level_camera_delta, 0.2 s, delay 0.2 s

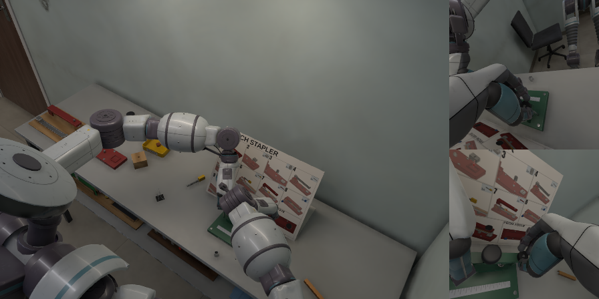R 144 1136 763, -1 100 1, 90 0 44, 16, tips 18 39 152, 34 74 154, 9 77 154. L 15 1137 857, 2 100 -1, -2 1 100, 16, tips 26 -39 153, 34 -76 154, 8 -76 154. Base. Camera 1250, 1 71 71, 100 -1 0

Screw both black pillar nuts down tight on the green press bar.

R500502499499536499484t504513496i499494499m500491496 L500501499501536502485t495482494i498509497m501508497 B500500500
